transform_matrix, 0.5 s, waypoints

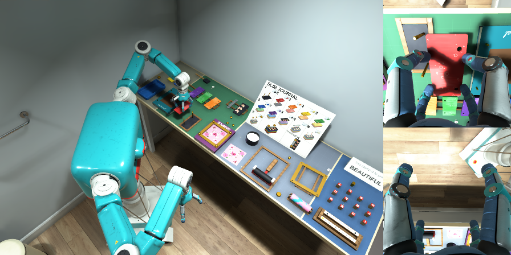R 352 -300 248, 1 -1 -100, 0 100 -1, 126, tips 0 -73 123, 72 0 123, 0 72 123, -72 0 123. L 362 399 102, -1 0 -100, -100 1 1, 69, tips 0 40 123, 43 0 124, 0 -42 124, -42 0 124. Base. Camera 379 -676 1194, 2 63 -77, 100 -4 -1
right matrix: -1.000 0.000 0.008 0.352 0.000 1.000 -0.005 -0.300 -0.008 -0.005 -1.000 0.248; gripper: 0.126; thumb: 0.000 -0.073 0.123; index: 0.072 0.000 0.123; middle: 0.000 0.072 0.123; ring: -0.072 0.000 0.123
left matrix: -0.014 -1.000 -0.007 0.362 -1.000 0.014 -0.001 0.399 0.001 0.007 -1.000 0.102; gripper: 0.069; thumb: 0.000 0.040 0.123; index: 0.043 0.000 0.124; middle: 0.000 -0.042 0.124; ring: -0.042 0.000 0.124
base: 0.000 0.000 0.000

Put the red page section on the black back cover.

left matrix: -0.011 -1.000 -0.005 0.403 -1.000 0.011 -0.002 0.344 0.002 0.005 -1.000 0.089; gripper: 0.054; thumb: 0.000 0.013 0.114; index: 0.004 0.000 0.109; middle: 0.000 -0.004 0.109; ring: -0.003 0.000 0.109
